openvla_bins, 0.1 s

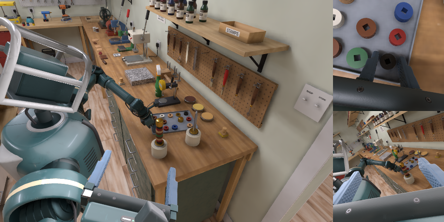R -49 101 351, 7 -53 85, 95 29 10, 110. L -53 98 1153, 50 60 62, 27 57 -77, 37. Base. Camera 778, 3 -81 -59

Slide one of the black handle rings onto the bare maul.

128 128 128 128 128 128 255 128 128 128 128 128 128 58 128 128 128
